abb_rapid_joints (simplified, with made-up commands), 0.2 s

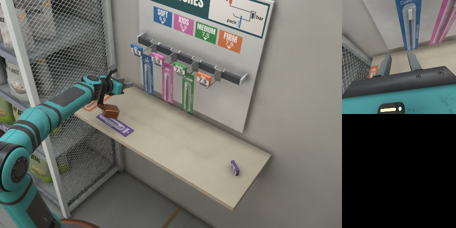R joints -41 -14 123 103 -22 85, 583 350 207, 88 29 -38, 31 -95 0, 42. Camera -11 -777 1111, 46 60 -65, 82 -58 4
MoveAbsJ [-41.2,-14.1,122.9,103.1,-21.9,85.3], v10, fine, tool0;
g_MoveTo 41.7;

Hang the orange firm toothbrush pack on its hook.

MoveAbsJ [-47.9,-9.4,119.3,123.5,-29.9,70.3], v500, fine, tool0;
